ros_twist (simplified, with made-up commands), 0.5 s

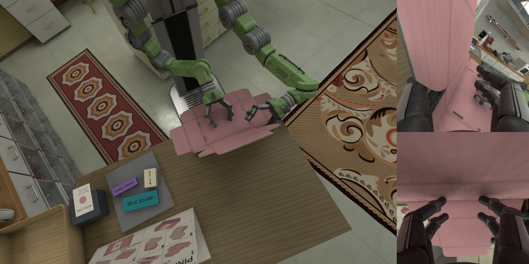R 597 -18 910, 88 -1 -48, 1 100 1, 60, tips 18 -38 147, 18 38 147, -18 38 147, -18 -38 147. L 692 82 971, 12 -97 -23, -81 -23 54, 50, tips 18 33 147, 18 -33 147, -18 -34 147, -18 32 147. Base. Camera 966 -161 1771, -39 3 -92, 37 92 -13

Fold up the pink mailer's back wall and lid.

right_twist: {linear: {x: 0.000, y: 0.000, z: 0.000}, angular: {x: 0.00, y: 0.00, z: 0.00}}
right_gripper: {position: 0.058}
right_thumb: {thumb_x: -0.002, thumb_y: 0.002, thumb_z: -0.002}
right_index: {index_x: 0.000, index_y: 0.000, index_z: 0.000}
right_middle: {middle_x: 0.000, middle_y: 0.000, middle_z: 0.000}
right_ring: {ring_x: 0.000, ring_y: 0.000, ring_z: 0.000}
left_twist: {linear: {x: -0.075, y: 0.009, z: -0.021}, angular: {x: 0.03, y: -0.96, z: -0.42}}
left_gripper: {position: 0.050}
left_thumb: {thumb_x: 0.000, thumb_y: 0.000, thumb_z: 0.000}
left_index: {index_x: 0.000, index_y: 0.000, index_z: 0.000}
left_middle: {middle_x: 0.000, middle_y: 0.000, middle_z: 0.000}
left_ring: {ring_x: 0.000, ring_y: 0.000, ring_z: 0.000}
cmd_vel: {linear: {x: 0.000, y: 0.000}, angular: {z: 0.000}}
